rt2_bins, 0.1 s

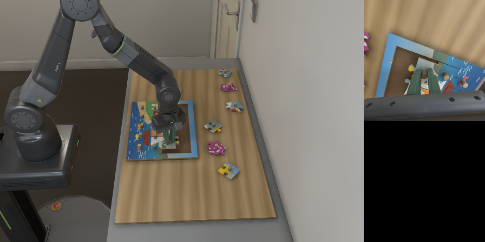R 523 -15 67, 0 1 -100, -91 -42 0, 12. Base. Camera 521 -913 975, 4 74 -67, 100 -6 -1

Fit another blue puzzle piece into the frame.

0 128 128 123 127 128 128 255 128 128 128
